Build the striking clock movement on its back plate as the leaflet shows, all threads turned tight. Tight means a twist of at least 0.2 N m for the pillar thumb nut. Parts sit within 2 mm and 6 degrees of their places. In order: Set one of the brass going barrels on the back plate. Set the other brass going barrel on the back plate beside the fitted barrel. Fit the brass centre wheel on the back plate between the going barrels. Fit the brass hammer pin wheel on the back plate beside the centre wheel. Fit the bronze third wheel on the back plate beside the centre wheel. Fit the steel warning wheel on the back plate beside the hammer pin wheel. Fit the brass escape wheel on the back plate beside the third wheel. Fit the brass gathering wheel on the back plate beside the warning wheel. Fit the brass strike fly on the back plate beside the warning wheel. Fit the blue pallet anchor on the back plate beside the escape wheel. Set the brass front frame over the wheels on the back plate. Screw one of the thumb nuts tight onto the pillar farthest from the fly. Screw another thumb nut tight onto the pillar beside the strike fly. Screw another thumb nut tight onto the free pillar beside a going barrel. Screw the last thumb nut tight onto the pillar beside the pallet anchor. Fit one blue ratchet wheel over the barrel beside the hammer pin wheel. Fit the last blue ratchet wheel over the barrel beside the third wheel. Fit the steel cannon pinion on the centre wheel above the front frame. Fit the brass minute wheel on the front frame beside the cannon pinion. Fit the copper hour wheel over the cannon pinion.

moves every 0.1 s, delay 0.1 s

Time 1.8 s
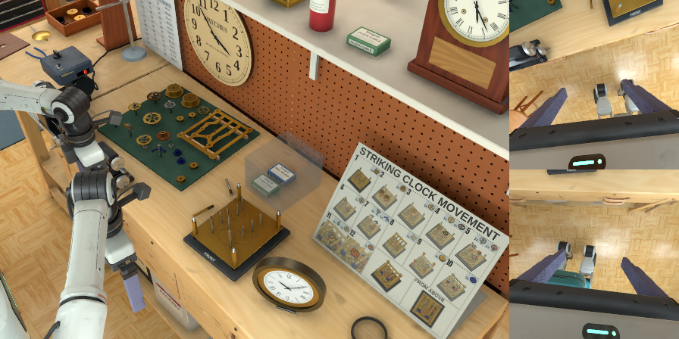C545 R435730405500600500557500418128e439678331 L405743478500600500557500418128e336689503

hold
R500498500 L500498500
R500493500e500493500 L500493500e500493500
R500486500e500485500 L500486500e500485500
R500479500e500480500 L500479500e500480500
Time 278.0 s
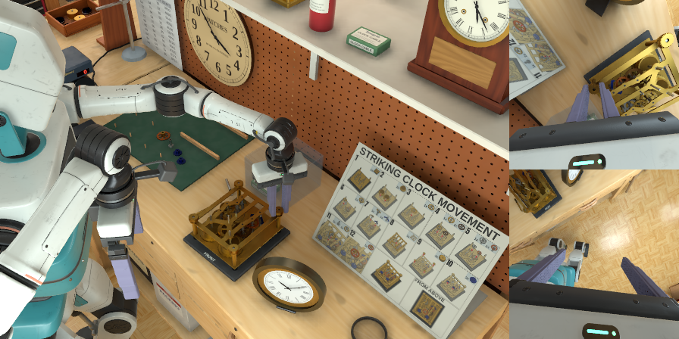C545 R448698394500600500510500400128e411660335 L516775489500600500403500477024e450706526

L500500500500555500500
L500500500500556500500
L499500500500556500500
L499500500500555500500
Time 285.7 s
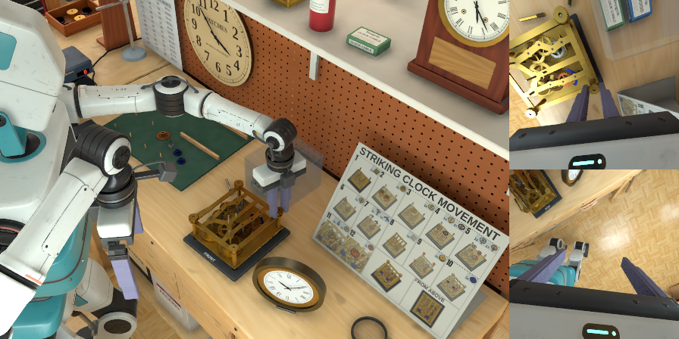C545 R448698394500600500510500400128e411660335 L516775489500600499590500544024e450706526

L499501501500555500500
L500501501500555500500
L500501501500556500500
L500501501500556500500
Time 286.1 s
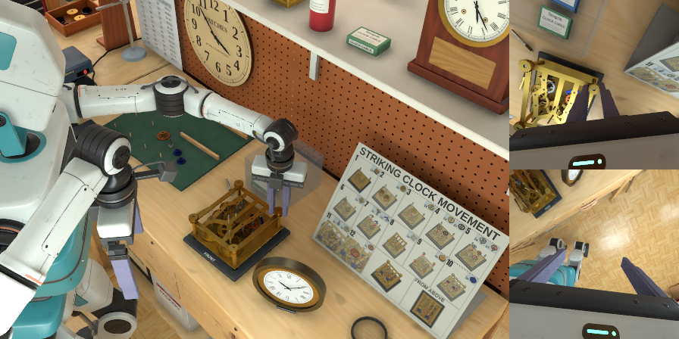C545 R448698394500600500510500400128e411660335 L516775489500600500593500464024e450706526

L500501501500555500500
L500501501500555500500
L500501501500555500510
L500501501500556500508
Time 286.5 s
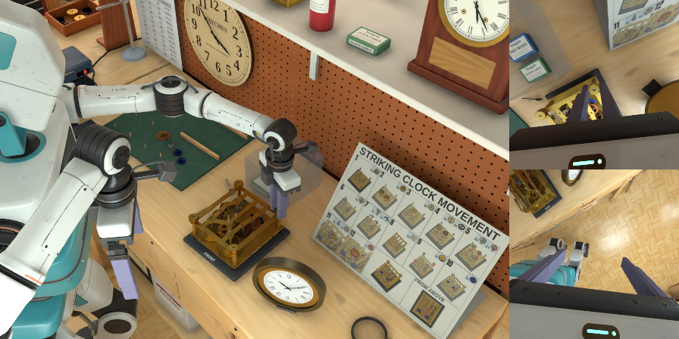C545 R448698394500600500510500400128e411660335 L515775489500600499536500407024e450706526

L500501501500548500500
L500500500500509500500
L501499499500468500500
L501499499500448500500
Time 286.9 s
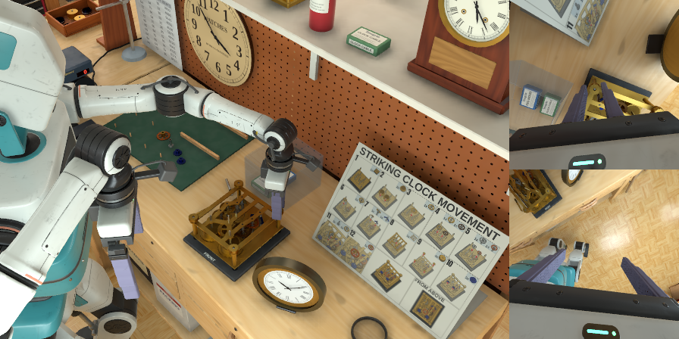C545 R448698394500600500510500400128e411660335 L515776490500600500483500402032e450706526

L500500500500445500500
L500500500500445500500
L500500500500444500500
L500500500500444500500
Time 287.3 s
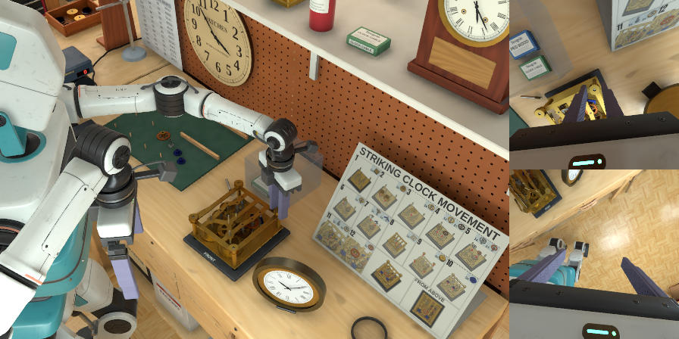C545 R448698394500600500510500400128e411660335 L516775490500600500558500419032e450706525

L500500500500445500500
L500500500500445500500
L500500500500445500500
L500500500500444500500
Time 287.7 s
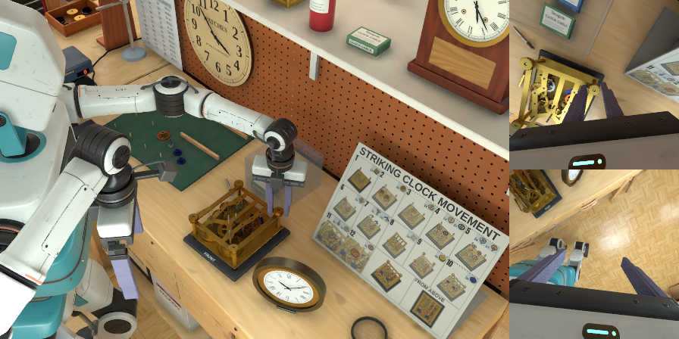C545 R448698394500600500510500400128e411660335 L516775490500600500599500488032e450706525

L500500500500444500500
L500500500500445500500
L500500500500445500500
L500500500500445500500
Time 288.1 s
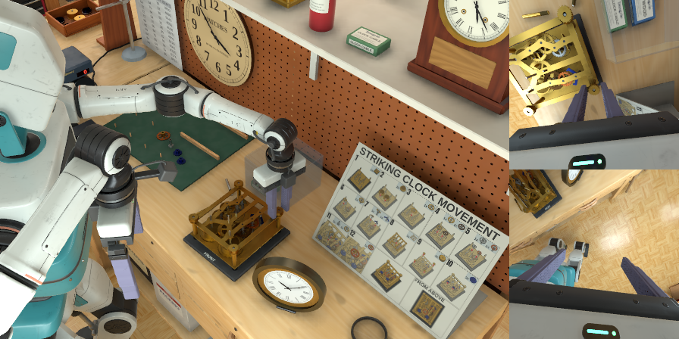C545 R448698394500600500510500400128e411660335 L516775489500600500575500566032e450706525

L500500500500445500500
L500500500500445500500
L500500500500444500500
L500500499501444500500
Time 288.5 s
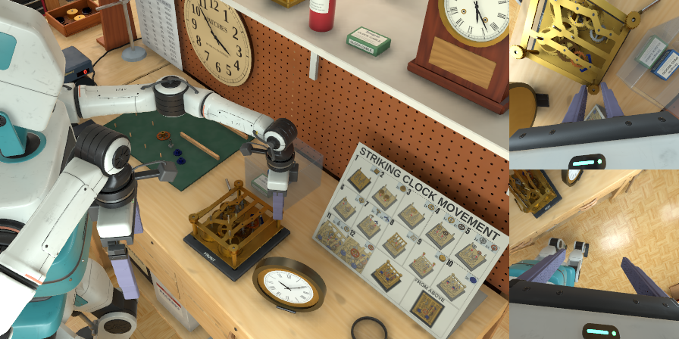C545 R448698394500600500510500400128e411660335 L516775490500600500502500600032e450706526

L500500499501445500500
L500500500500445500500
L500500501500445500500
L500500500500445500500
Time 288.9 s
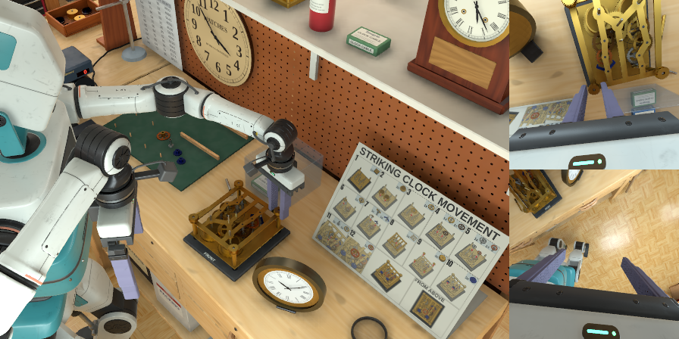C545 R448698394500600500510500400128e411660335 L516775489500600500427500569032e450707525

L500500499500444500500
L500500500500444500500
L500500501500445500477
L500500500500445500500
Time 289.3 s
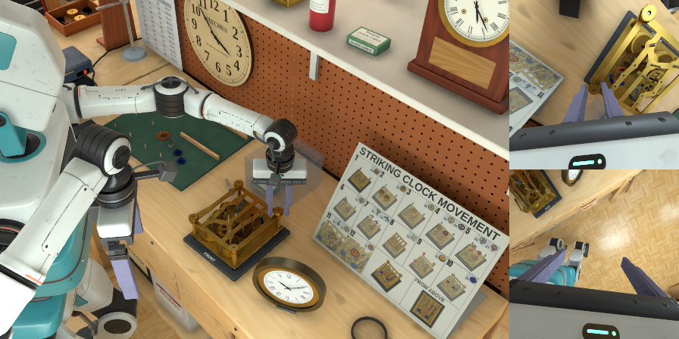C545 R448698394500600500510500400128e411660335 L516775489500600500400500492032e450707525

L500500500500448500500
L500500500500468500500
L500500500500489500500
L500500500
